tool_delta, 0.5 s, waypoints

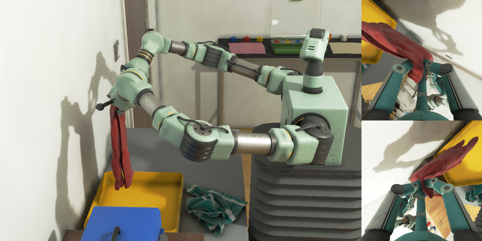R -221 668 1548, -44 62 -65, 83 55 -3, 1, tips 0 -7 146, 11 7 148, -6 1 147. L -229 668 1466, -30 62 73, -82 -56 13, 3, tips 0 9 148, 9 -5 149, -8 -3 148. Base. Camera 1891, -1 45 89, 100 2 0

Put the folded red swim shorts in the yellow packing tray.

R500501498500500500539t500528480i464478467m535482465 L498500499500500500542t500469478i461522462m539521463 B500500500
